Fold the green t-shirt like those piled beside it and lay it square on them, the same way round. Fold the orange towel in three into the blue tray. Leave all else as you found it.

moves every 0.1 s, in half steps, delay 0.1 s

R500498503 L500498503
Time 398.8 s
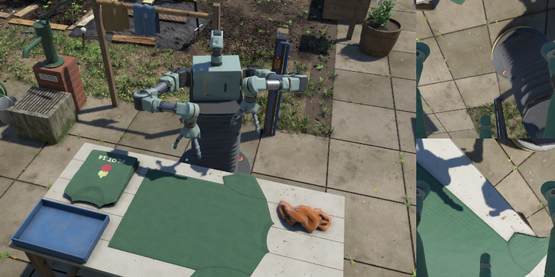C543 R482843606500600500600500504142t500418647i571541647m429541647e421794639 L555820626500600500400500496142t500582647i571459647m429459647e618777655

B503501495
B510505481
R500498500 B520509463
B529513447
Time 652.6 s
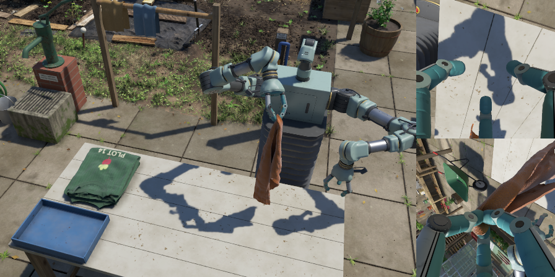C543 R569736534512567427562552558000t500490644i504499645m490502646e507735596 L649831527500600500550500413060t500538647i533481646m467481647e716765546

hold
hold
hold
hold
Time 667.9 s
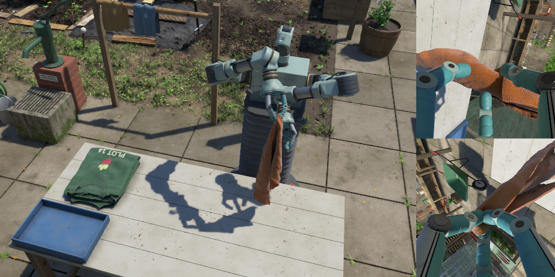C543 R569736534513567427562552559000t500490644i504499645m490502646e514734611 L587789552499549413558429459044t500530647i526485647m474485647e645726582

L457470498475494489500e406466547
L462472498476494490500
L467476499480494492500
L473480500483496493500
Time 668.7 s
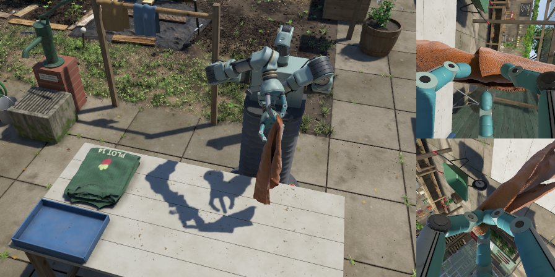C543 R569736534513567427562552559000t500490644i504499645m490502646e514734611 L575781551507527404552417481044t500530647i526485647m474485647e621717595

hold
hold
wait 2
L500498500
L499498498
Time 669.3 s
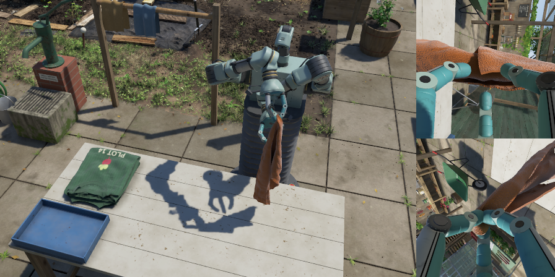C543 R569736534513567427562552559000t500490644i504499645m490502646e514734611 L575781551508526404552416482044t500530647i526485647m474485647e620717596

L495498493
L493498490
L490500485
L490500483498502501500
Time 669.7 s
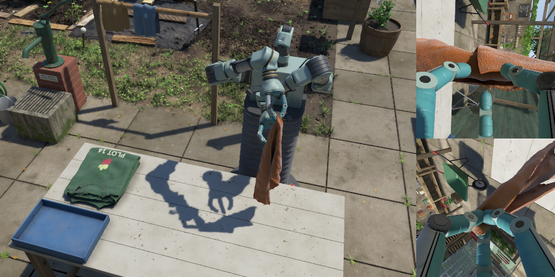C543 R569736534513567427562552559000t500490644i504499645m490502646e514734611 L574781549508526404552416482044t500530647i526485647m474485647e619717595

L490500483
L493500483
L496498483
L503500483
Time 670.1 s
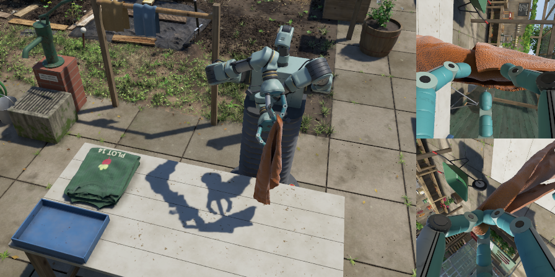C543 R569736534513567427562552559000t500490644i504499645m490502646e514734611 L572781545507526404552416482044t500530647i526485647m474485647e619719594

L509498481
L512500479
L514498478
L515498480
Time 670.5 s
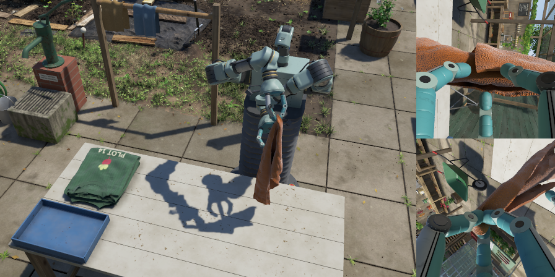C543 R569736534513567427562552559000t500490644i504499645m490502646e514734611 L573782542507526404552416482044t500530647i526485647m474485647e621720592

L513498484
L512498489
hold
hold
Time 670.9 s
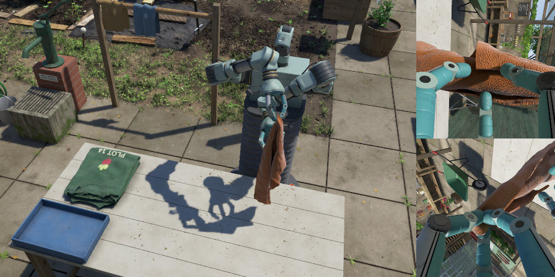C543 R569736534513567427562552559000t500490644i504499645m490502646e514734611 L575782539507526404552416482044t500530647i526485647m474485647e623720591

hold
hold
hold
hold
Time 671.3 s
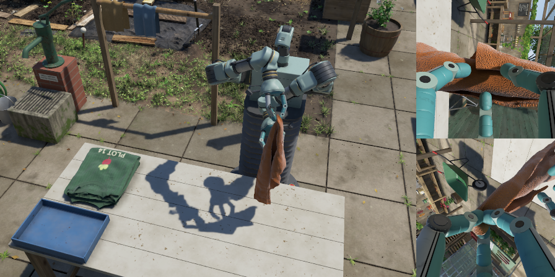C543 R569736534513567427562552559000t500490644i504499645m490502646e514734611 L575782539507526404552416482044t500530647i526485647m474485647e624720590

hold
L502498503
L503498508
L505498511
L506498515
L507498517500498500500
L507500520
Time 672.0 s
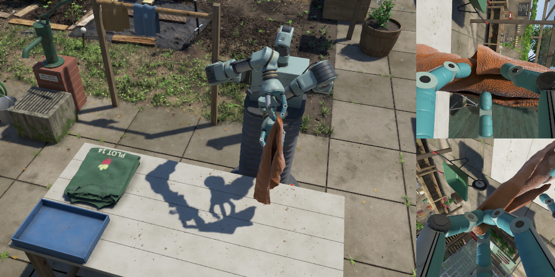C543 R569736534513567427562552559000t500490644i504499645m490502646e514734611 L576782540507526404552416482044t500530647i526485647m474485647e624720591

L507500520
L507500517
L506498515
L505498511
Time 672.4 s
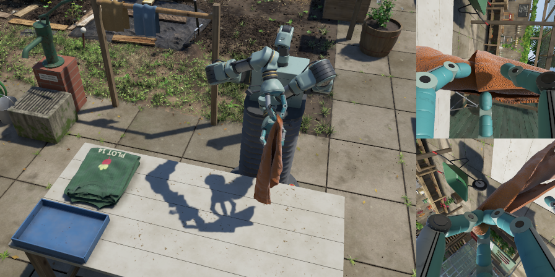C543 R569736534513567427562552559000t500490644i504499645m490502646e514734611 L577782543508526404552416482044t500530647i526485647m474485647e623719592

hold
hold
hold
hold
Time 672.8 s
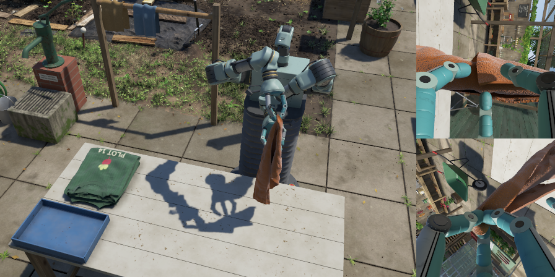C543 R569736534513567427562552559000t500490644i504499645m490502646e514734611 L577783544508526404552416482044t500530647i526485647m474485647e623719592

hold
hold
hold
hold
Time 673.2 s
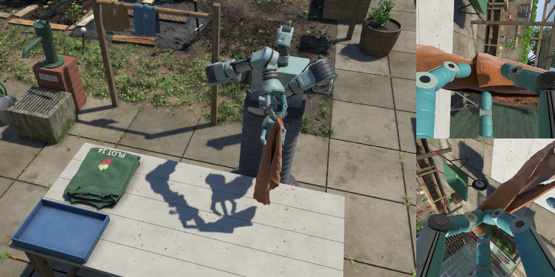C543 R569736534513567427562552559000t500490644i504499645m490502646e514734611 L577783544508526404552416482044t500530647i526485647m474485647e623719592

L500498500t500495500i495502500m505503500
L499498496
L499496488t500495500i495503500m505503500
L498496484t500495500i496503500m505503500
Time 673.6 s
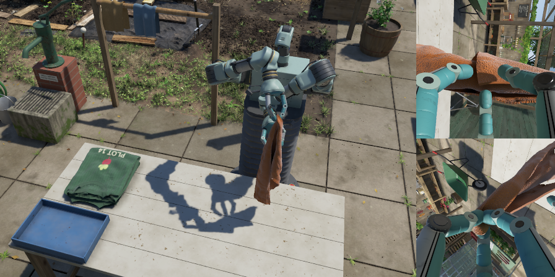C543 R569736534513567427562552559000t500490644i504499645m490502646e514734611 L577783543508526404552416482036t500526647i522487647m478487647e623719592

L499496481t500495500i496503500m505503500
L499496481502500499500t500495500i495503500m505503500
L498496484t500495500i495503500m505503500
L499496488t500495500i495503500m505503500
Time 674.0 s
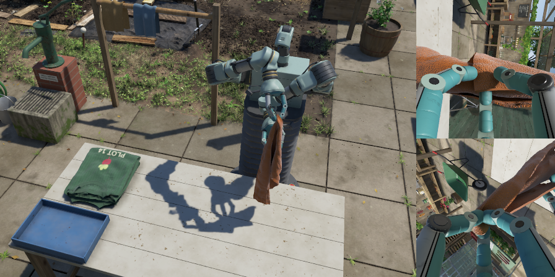C543 R569736534513567427562552559000t500490644i504499645m490502646e514734611 L576782539508526404552416481022t500519647i517490647m484491647e624720590

Lt500495500i495503500m505503500
Lt500495500i495503500m506503500
Lt500495500i495503500m506503500
L500498503t500495500i495503500m506503499
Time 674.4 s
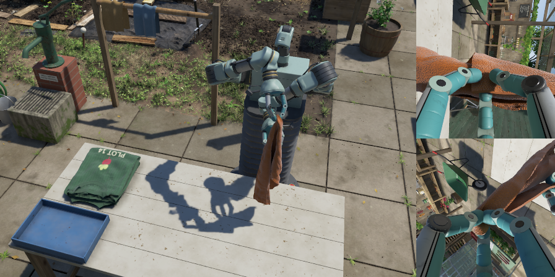C543 R569736534513567427562552559000t500490644i504499645m490502646e514734611 L576782538508526404551416481009t500513647i511494647m490494647e624721590

Lt500495500i495503500m506504499
Lt500494500i494503499m506504499
Lt500493499i493504498m507504498
Lt500497498i492504498m503502498
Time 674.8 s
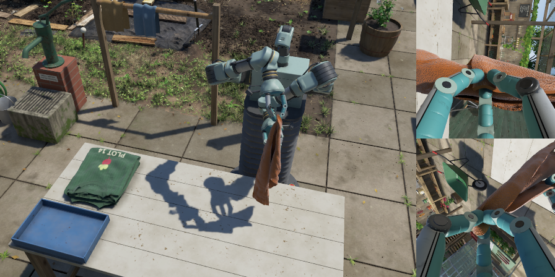C543 R569736534513567427562552559000t500490644i504499645m490502646e514734611 L576782538508526404551416481005t500511649i510495649m492495649e624721590

Lt500489494i487507492m513508492
Lt500476486i472516479m529517478
Lt500466476i462522462m540523461
Lt500465473i459523457m542524456
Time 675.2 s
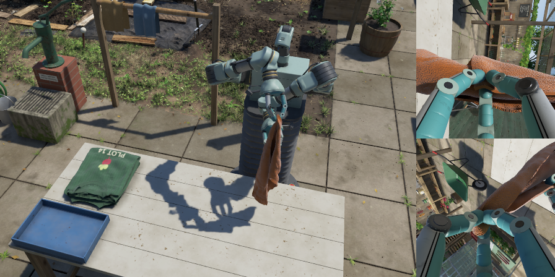C543 R569736534513567427562552559000t500490644i504499645m490502647e514734611 L576782539508526404551416481003t500509648i508495648m492495648e624721590

Li460523458
Lt500466474
hold
hold
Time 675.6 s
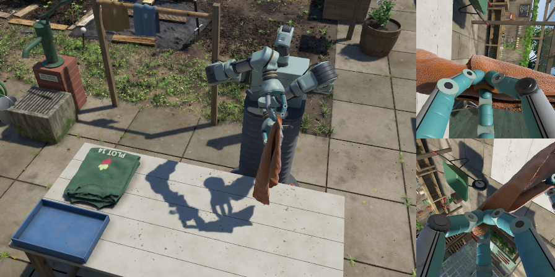C543 R569736534513567427562552559000t500490644i504499645m490502647e514734611 L576782539508526404551416481002t500508647i508495648m492495648e624721590

hold
hold
hold
hold
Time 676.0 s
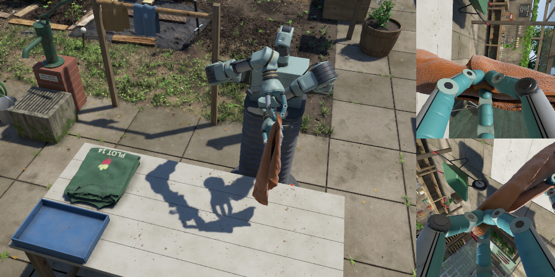C543 R569736534513567427562552559000t500490644i504499645m490502647e514734611 L576782539508526404551416481002t500508647i508495648m492495648e624721590

hold
hold
hold
hold
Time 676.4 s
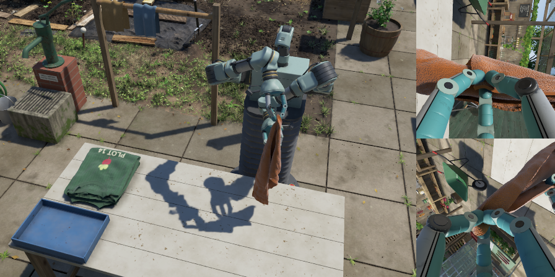C543 R569736534513567427562552559000t500490644i504499645m490502647e514734611 L576782539508526404551416481002t500508647i508495648m492495648e624721590

hold
hold
hold
hold
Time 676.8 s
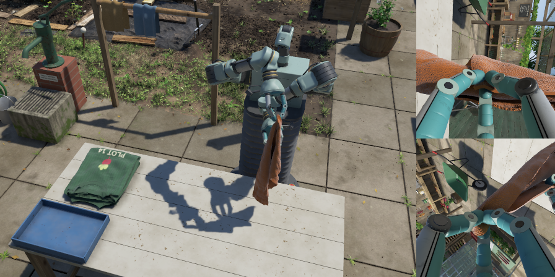C543 R569736534513567427562552559000t500490644i504499645m490502647e514734611 L576782539508526404551416481002t500508647i508495648m492495648e624721590

hold
hold
hold
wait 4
L504498502499502498500
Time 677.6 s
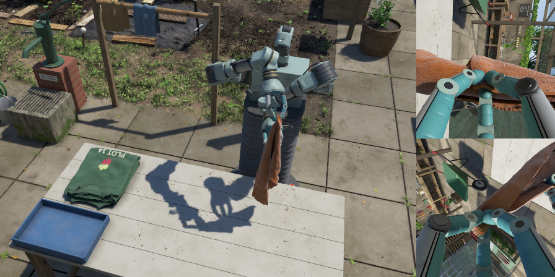C543 R569736534513567427562552559000t500490644i504499645m490502647e514734611 L576782539508526404551416481002t500508647i508495648m492495648e624721590

R498498504
R496498505 L508496501499504496500
R493498507 L511494502501506492500
R491498509498502501500 L513492501502510489500
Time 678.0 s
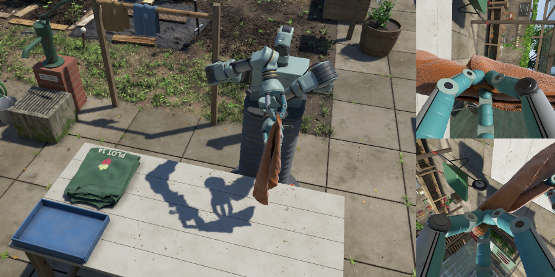C543 R569736534513567427562552559000t500490644i504499645m490502647e513734611 L576782538507526404550416481002t500508647i508495648m492495648e625720590

R490498510500502503500 L516492501504512488500
R487498509 L520490501502514486500
R484498512500500503500 L523488501503516483500
R482498513498500504500 L524484500503518480500
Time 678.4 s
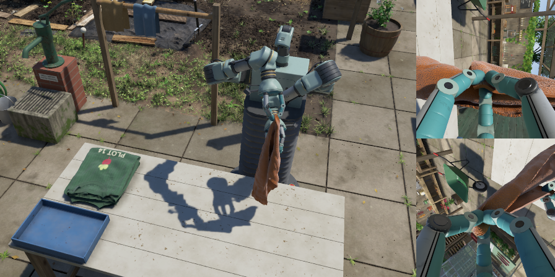C543 R566736535511567427562553558000t500490644i504499645m490502647e511734612 L579781538503527404542412476002t500508647i508495648m492495648e631718590

R480500514498502504500 L524482500504520478500m542524457
R479500515498502504500 L526480499505522477500
R476500515498502504500 L526476499504522475500e562482508
R476500515499502506500 L526474499504524475500e565482513
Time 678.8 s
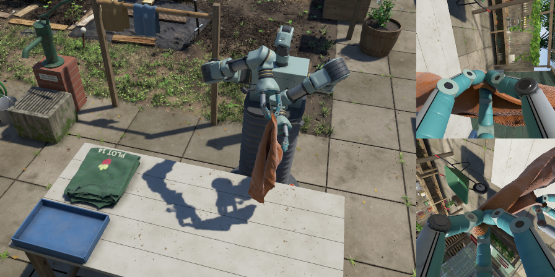C543 R563736537510567426561555557000t500490644i504499645m490502647e509734613 L582779538496529404530409471002t500508647i508495648m492495648e638716591

R476500515 L526468499505524472500
R473500517499502506500 L524466500505526472500
R474500518 L524462500506526471500
R473500517498502504500 L523458498506528471500
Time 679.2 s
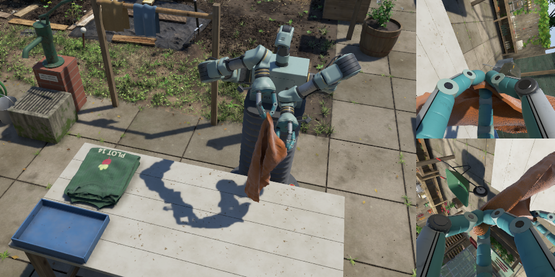C543 R559737539507567426560557556000t500490644i504499645m490502647e505734615 L586775537488533406511407466002t500508647i508495648m492495648e649713593

R473500517498502504500 L520456498506528471500
R471500518499504506500 L518452497506528471500
R471500518499504506500 L516450498505528469500
R471500518499502506500 L512446499505528469500e562504515
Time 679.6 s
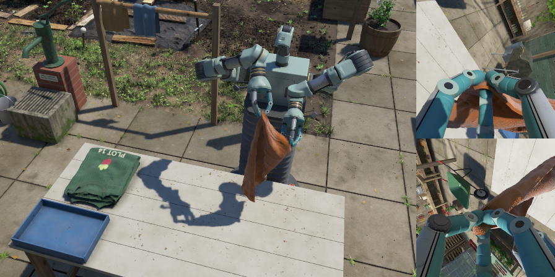C543 R554737542504566425559559555000t500490644i504499645m490502647e501734618 L589769536479539410489408463002t500508647i507495648m492495648e662711597

R471500518498502504500 L510444500505526469500e559512507
R470500516498502504500 L507444500505526472500e552518500
R472502515499502506500 L504444499505526472500e543516499
R473500514499502506500 L502444499505526472500e530512498
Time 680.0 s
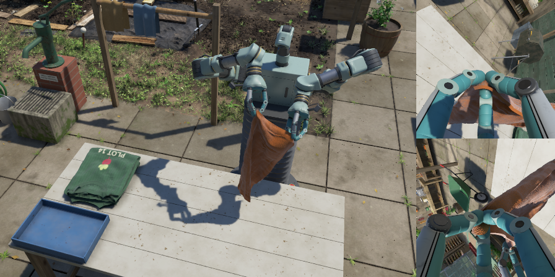C543 R549738544501565424558561554000t500490644i504499645m490502647e496734621 L591759536472546416466413464002t500508647i507495648m491496648e674712600

R474500516499502506500 L498444501506526474500e518506502
R477500516498502504500 L497444502504524475500
R477500516 L493446505504522478500
R479498515500502503500 L492448503504520478500
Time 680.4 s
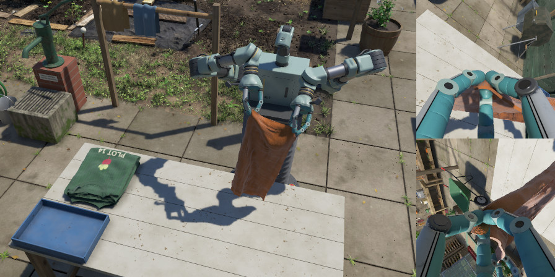C543 R545738546499565424557563553000t500490644i504499645m490502647e494734623 L591752535469552421450420467002t500508647i507495648m491496648e677712601

R479498512500502503500 L491452504503518480500
R483500510500502503500 L490458503503518480500
R484500509 L492462503503516483500
R489498508498500504500 L492468503502512486500
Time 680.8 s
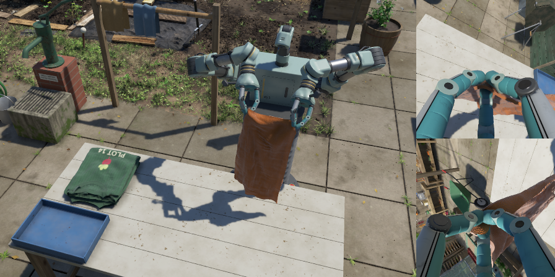C543 R542738548497565424557564552000t500490644i504499645m490502647e491734625 L589744536467558425438427472002t500508647i507495648m491496648e676710603

R491498509 L493472505500510490500
R493498507 L493478505500508493500
L497484502501506494500
hold
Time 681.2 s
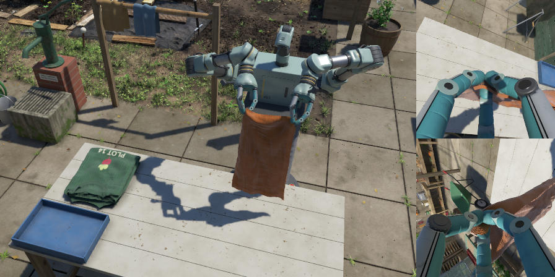C543 R540739549496564423556565552000t500490644i504499645m490502647e490735626 L588740536466561428431432475002t500508647i507495648m491496649e674709603

hold
hold
hold
hold
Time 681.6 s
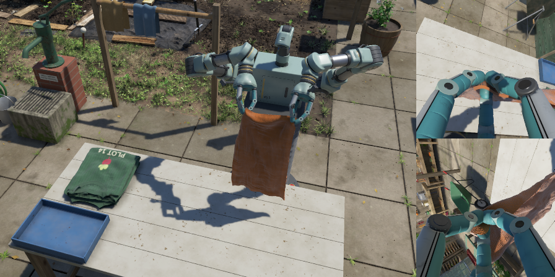C543 R539739549496564423556565552000t500490644i504499645m490502647e490735626 L588739536466562429430433476002t500508647i507495648m491496649e673709603

R501496504
hold
hold
hold
